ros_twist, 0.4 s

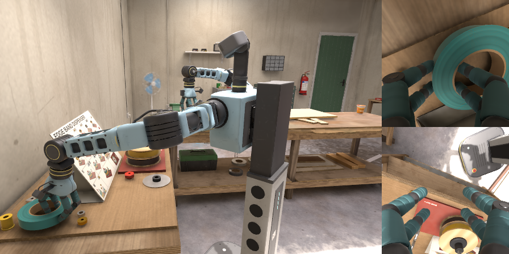R 401 -93 1071, 0 0 -100, -93 37 0, 50, tips 19 -33 131, 19 33 131, -19 32 131, -19 -33 131. L 312 673 874, 18 8 -98, 90 40 20, 26, tips 18 21 129, 19 -21 130, -19 -21 130, -19 21 130. Base. Camera -389 917 1322, 59 -77 -26, -79 -61 2

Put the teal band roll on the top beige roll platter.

right_twist: {linear: {x: 0.000, y: 0.000, z: 0.000}, angular: {x: 0.00, y: 0.00, z: 0.00}}
right_gripper: {position: 0.050}
right_thumb: {thumb_x: 0.000, thumb_y: 0.000, thumb_z: 0.000}
right_index: {index_x: 0.000, index_y: 0.000, index_z: 0.000}
right_middle: {middle_x: 0.000, middle_y: 0.000, middle_z: 0.000}
right_ring: {ring_x: 0.000, ring_y: 0.000, ring_z: 0.000}
left_twist: {linear: {x: -0.025, y: 0.002, z: 0.251}, angular: {x: 0.00, y: 0.00, z: 0.00}}
left_gripper: {position: 0.011}
left_thumb: {thumb_x: 0.000, thumb_y: 0.000, thumb_z: 0.000}
left_index: {index_x: 0.000, index_y: 0.000, index_z: 0.000}
left_middle: {middle_x: 0.000, middle_y: 0.000, middle_z: 0.000}
left_ring: {ring_x: 0.000, ring_y: 0.000, ring_z: 0.000}
cmd_vel: {linear: {x: 0.000, y: 0.000}, angular: {z: 0.000}}
